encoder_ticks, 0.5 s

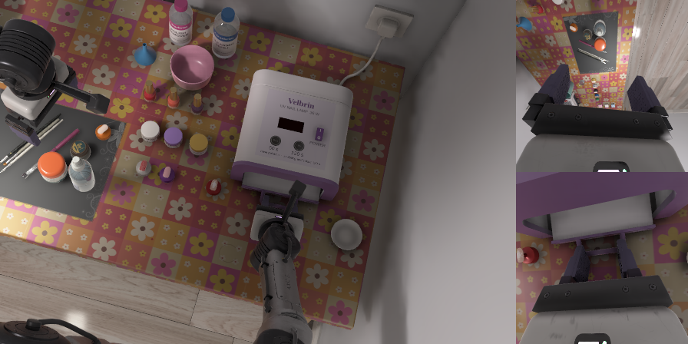R joints 20 55 -61 68 -1 -7 -108, 493 -495 26, 71 4 -70, 6 -100 0, 46. L joints 85 7 -94 97 -96 85 -14, 440 -83 358, 0 -3 -100, -97 26 -1, 94. Torso joints 564. Camera 27 -415 1426, 36 -1 -93, 24 -96 11
2276,2673,1358,2827,2036,1963,823,46,3011,2125,983,3154,958,3011,1884,94,564

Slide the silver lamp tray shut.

2221,2696,1419,2885,2051,1936,789,86,3011,2125,984,3153,959,3011,1885,94,563
